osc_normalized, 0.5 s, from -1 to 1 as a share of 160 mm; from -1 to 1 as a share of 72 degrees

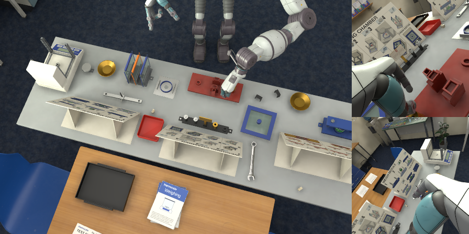R 594 -263 496, 71 36 -61, 8 -90 -43, 83, tips 21 -14 152, 22 125 154, 8 55 93. L 758 67 76, 4 2 -100, -83 55 -2, 9, tips 19 -40 151, 24 -82 155, 9 -56 78. Base. Camera 1587 -79 1933, -34 -7 -94, -4 100 -6

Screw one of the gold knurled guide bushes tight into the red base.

[0.000, 0.000, 0.000, 0.000, 0.000, 0.000, -0.40, 0.000, 0.000, 0.000, 0.000, 0.000, 0.000, 0.000, 0.000, 0.000, -0.131, 0.105, -0.004, 0.000, 0.000, 0.000, 0.74, 0.022, 0.038, 0.002, 0.000, 0.000, 0.000, 0.000, 0.000, 0.000, 0.000, 0.000, 0.000]
